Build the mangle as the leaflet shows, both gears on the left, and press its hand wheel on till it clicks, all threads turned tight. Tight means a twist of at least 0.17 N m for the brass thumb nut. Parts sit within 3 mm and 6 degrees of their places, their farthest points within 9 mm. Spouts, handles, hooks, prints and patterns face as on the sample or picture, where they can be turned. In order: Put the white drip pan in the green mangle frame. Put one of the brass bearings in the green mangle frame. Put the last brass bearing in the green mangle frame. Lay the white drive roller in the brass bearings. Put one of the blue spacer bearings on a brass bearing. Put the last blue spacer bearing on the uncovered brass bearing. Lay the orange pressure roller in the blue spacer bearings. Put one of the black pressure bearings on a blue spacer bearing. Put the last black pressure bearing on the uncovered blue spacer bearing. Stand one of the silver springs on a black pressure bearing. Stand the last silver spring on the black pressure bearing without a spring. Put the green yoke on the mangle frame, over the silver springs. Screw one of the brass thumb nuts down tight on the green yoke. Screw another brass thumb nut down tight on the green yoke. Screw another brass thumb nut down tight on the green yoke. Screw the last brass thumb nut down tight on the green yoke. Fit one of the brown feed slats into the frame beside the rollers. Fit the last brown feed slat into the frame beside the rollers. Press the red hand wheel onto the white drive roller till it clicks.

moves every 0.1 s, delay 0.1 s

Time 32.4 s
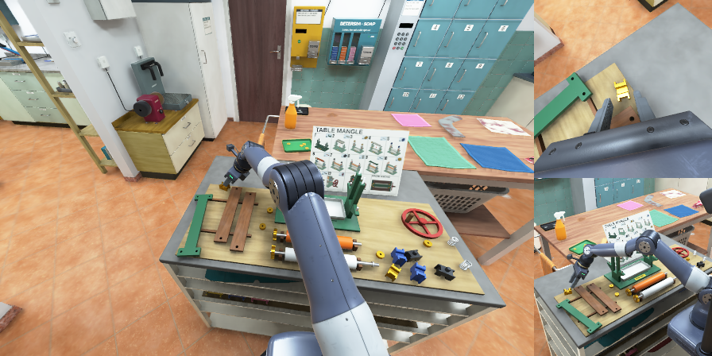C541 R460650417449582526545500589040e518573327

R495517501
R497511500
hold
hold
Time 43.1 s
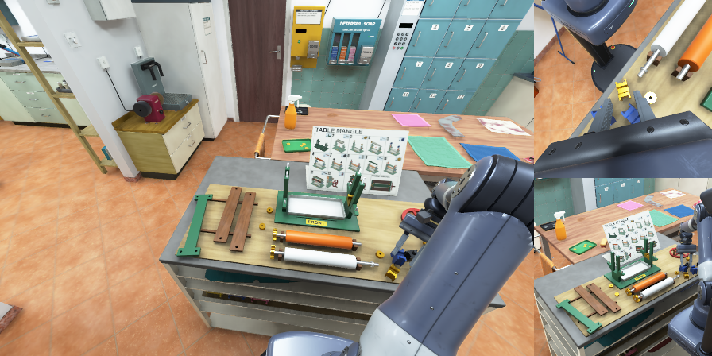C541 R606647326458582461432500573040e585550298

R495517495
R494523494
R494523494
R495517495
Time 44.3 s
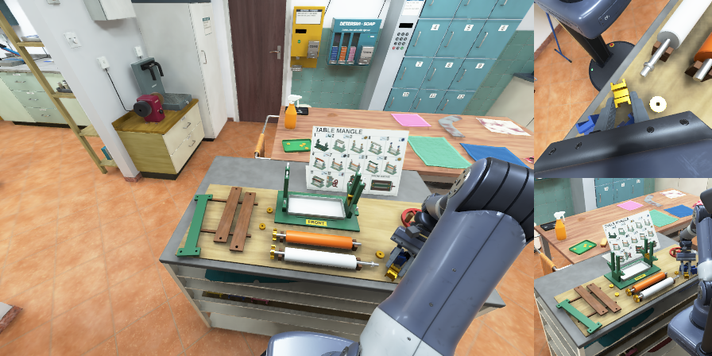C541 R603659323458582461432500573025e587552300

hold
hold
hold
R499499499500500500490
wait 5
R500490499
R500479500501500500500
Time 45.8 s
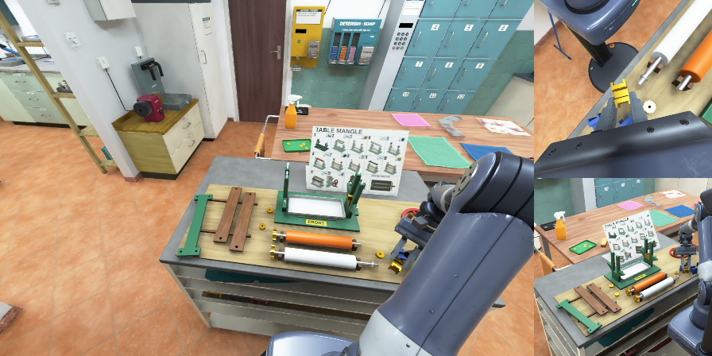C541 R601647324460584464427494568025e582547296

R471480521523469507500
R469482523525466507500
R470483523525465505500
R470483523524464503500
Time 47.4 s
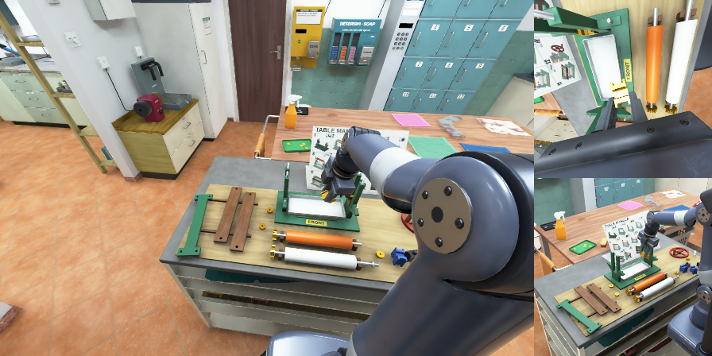C541 R549616366491596525511526404025e547529273

R470481524514462482500
R470481524513463480500
R470481523512465479500
R470480523511465478500
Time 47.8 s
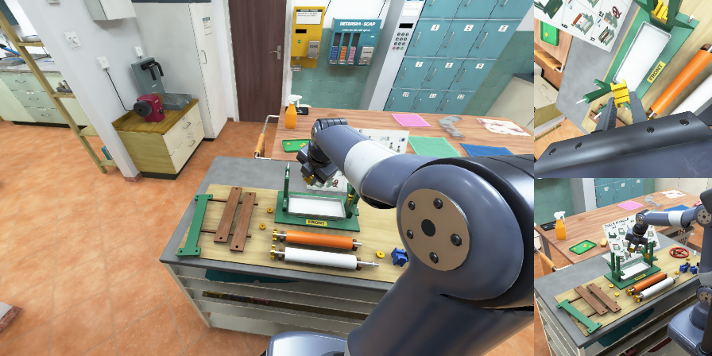C541 R536608377499591541568530433025e544529272

R470481523510466477500
R473485521509469477500
R480494516506477482500
R488502509504486489500
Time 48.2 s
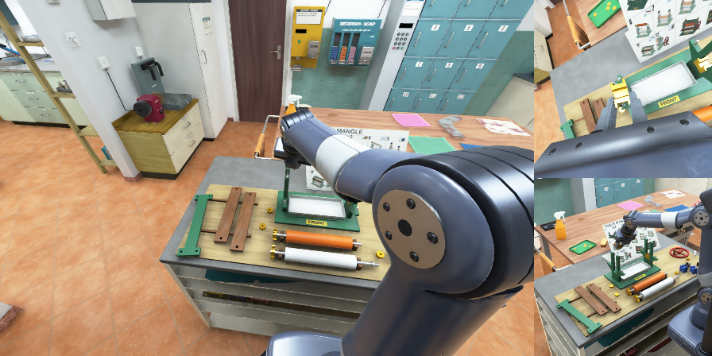C541 R524601386507584554597507477025e540530275

R495505504502493495500
hold
hold
hold
hold
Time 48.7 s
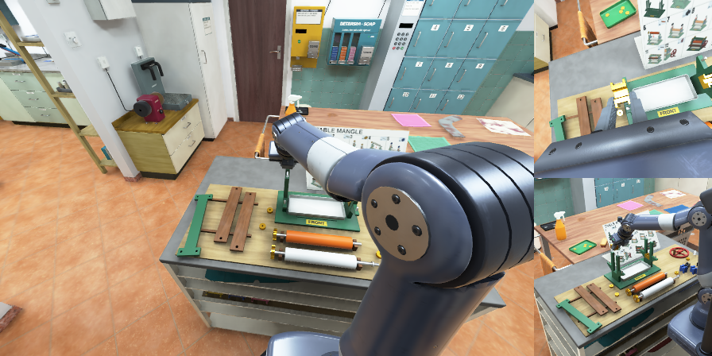C541 R521603388508582557599501486025e539530277

hold
R502499498
hold
R502498499
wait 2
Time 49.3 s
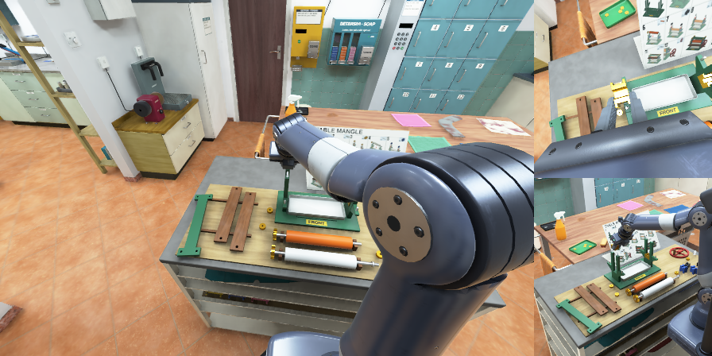C541 R522603388508582557599501486025e539530276

R501503499
R501508499
R501513499
R501516499
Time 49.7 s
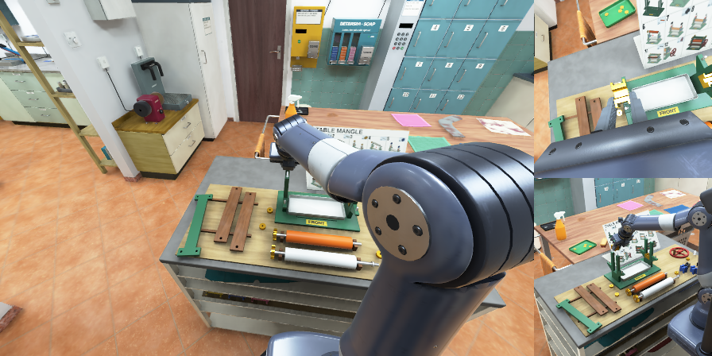C541 R522604388508582557599501486025e539530277

R500525499
R500533499
R500537499
R501537499
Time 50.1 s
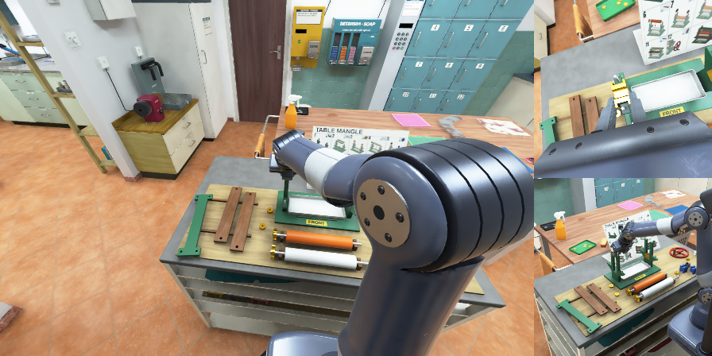C541 R522616388508582557599501486025e538532281

R501537499
R501537499
R501531499
R501526499
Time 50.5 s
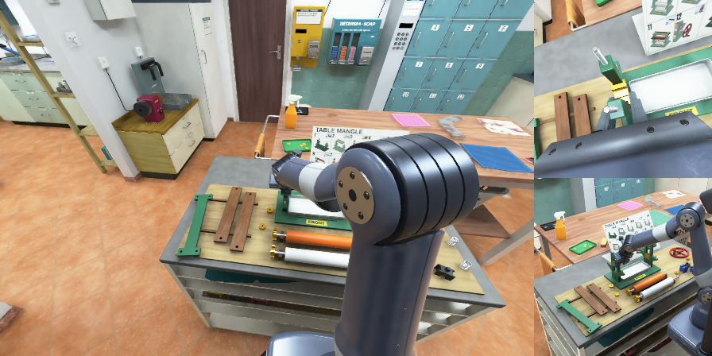C541 R522632388508582557599501486025e535535289

R500518499
R500512499
R501505499
hold
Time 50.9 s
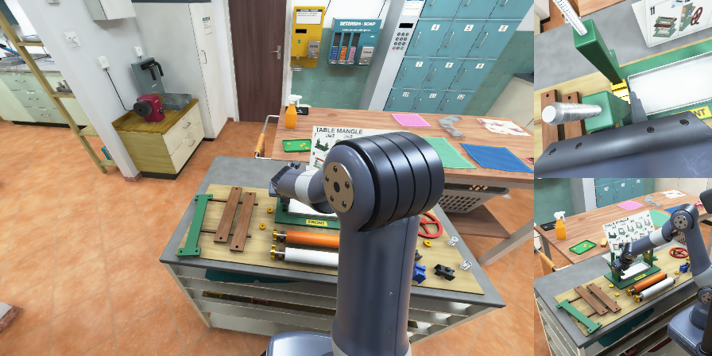C541 R522642388508582557599501485025e534537294

R501499499
hold
R500499499500501500510
R500499499500501500508
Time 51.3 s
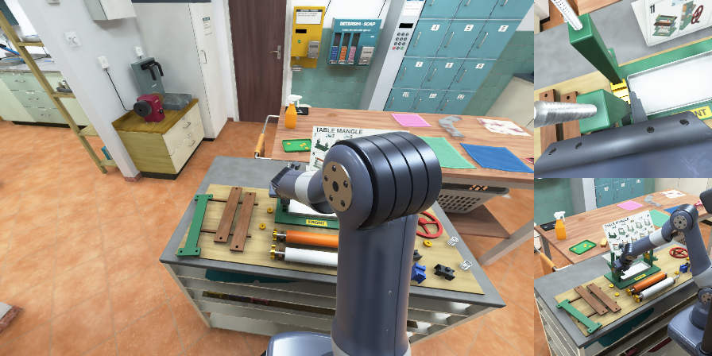C541 R522642388508582557599501485025e534537294

hold
hold
R501498499
R501491494
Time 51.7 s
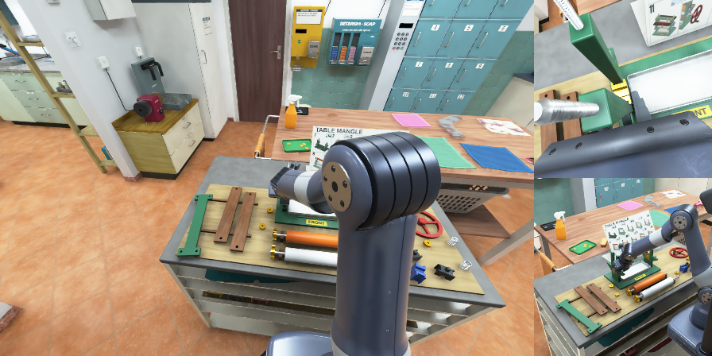C541 R522642388508582557599500485033e534537294

R500483488
R499477482
R500475477499503502523
R506481469496512508500
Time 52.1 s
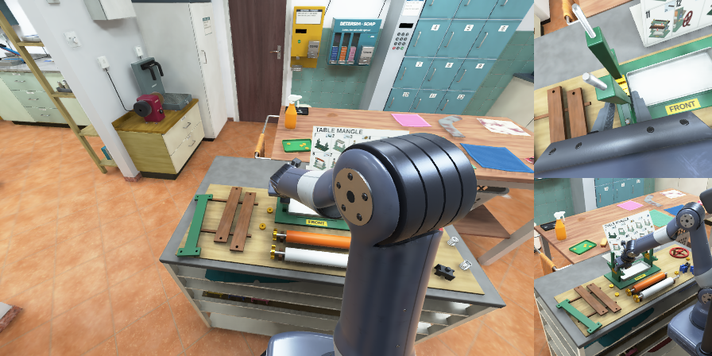C541 R521634382508582556599501484033e535534287

R513492463492521515500
R518502460489529518500
R520508459487534519500
R522511458487537518500
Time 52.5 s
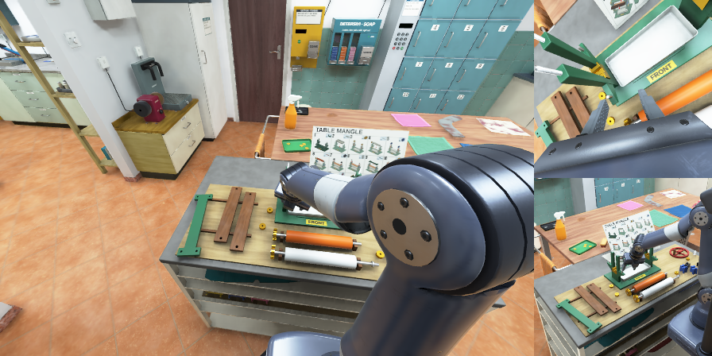C541 R527632366506590543585518450056e539530276

R522511458486539516500
R522511458485539514500
R522511459485539511500
R522511459485539508500
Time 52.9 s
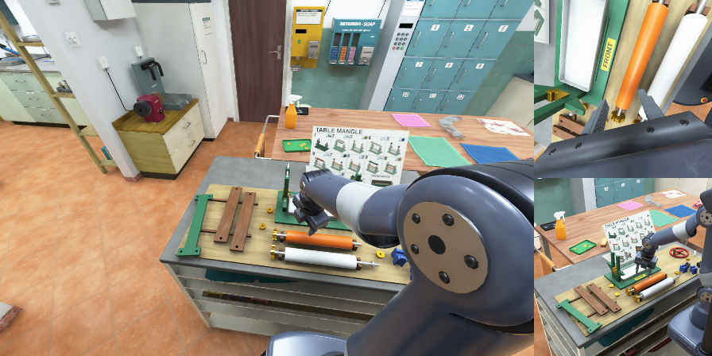C541 R536637348502598521538518409056e543529270

R520510461486537506500
R515510470489529504500
R510510481493518501500
R505507491496509500500
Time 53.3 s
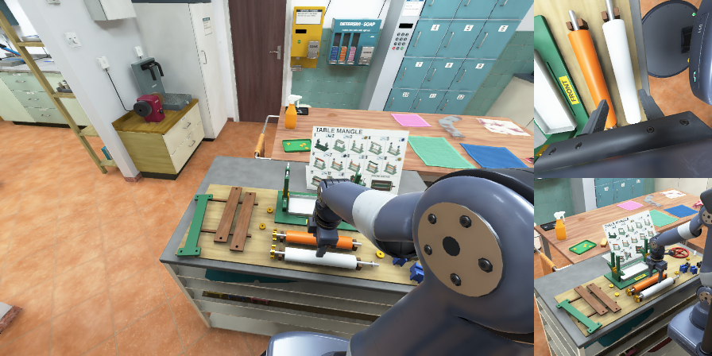C541 R543642334499600502490502401056e544528268

hold
hold
hold
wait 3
R500500500
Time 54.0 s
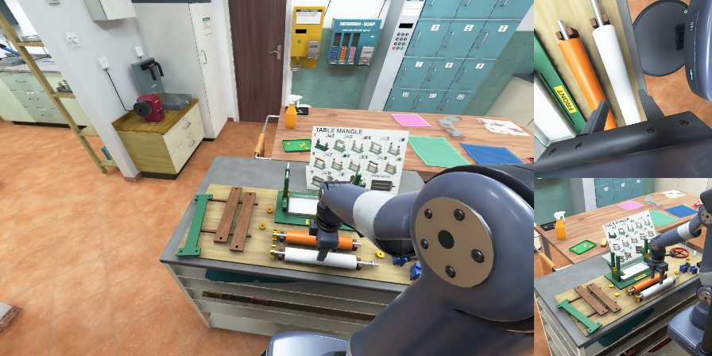C541 R544643332500600500485500401056e545528269

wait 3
R501507500
R501515500
R501522500
R501525500
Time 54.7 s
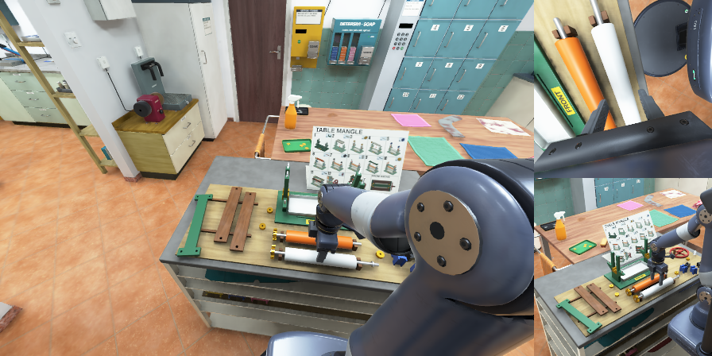C541 R544646333500600500485500401056e545529272

R501524500
R500519500
R500513499
R500509499
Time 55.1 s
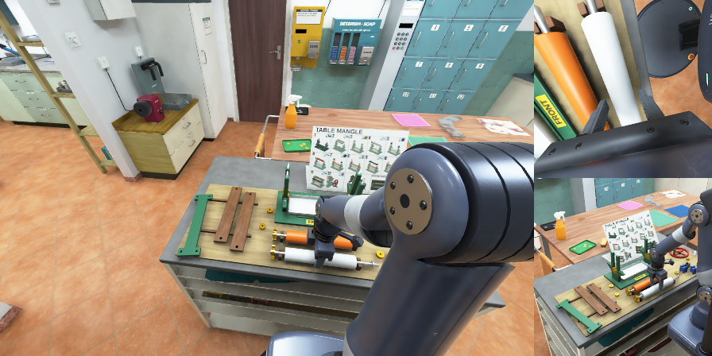C541 R544656333500600500485500401056e545531280

hold
hold
R501499500501500500478
hold
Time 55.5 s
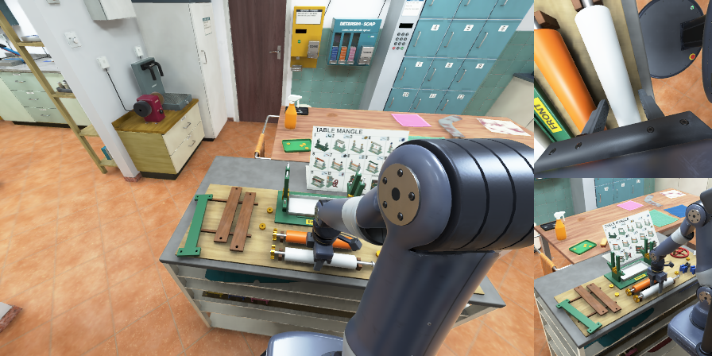C541 R544659333500600500485500401056e545532283

R500500499500500500500
R500500499
hold
hold
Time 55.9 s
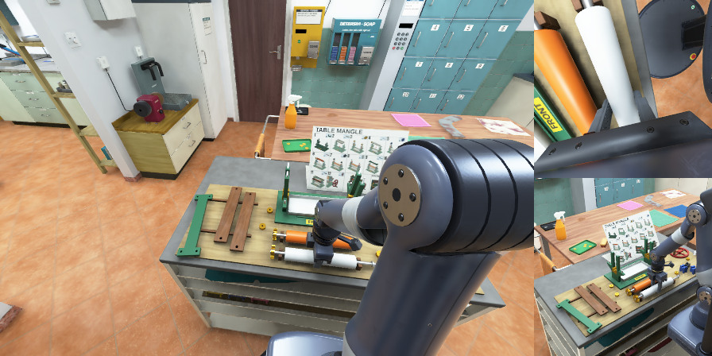C541 R544659333500600500485500401039e545532282

hold
R500500500500500500490
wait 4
R501490500
R501479500
R501469501
R501464505
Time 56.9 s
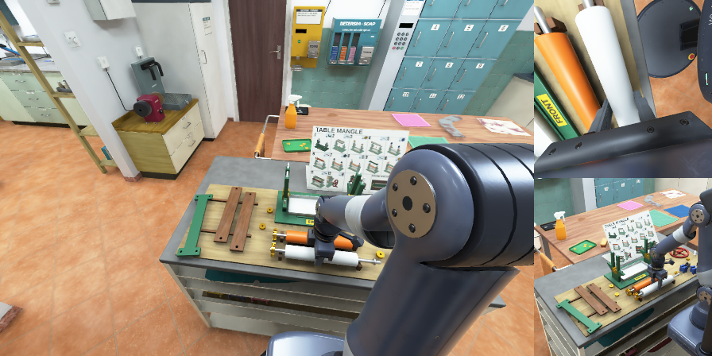C541 R544653333500600500485500401039e545531279

R502460514
R503458524
R504456531
R505456534
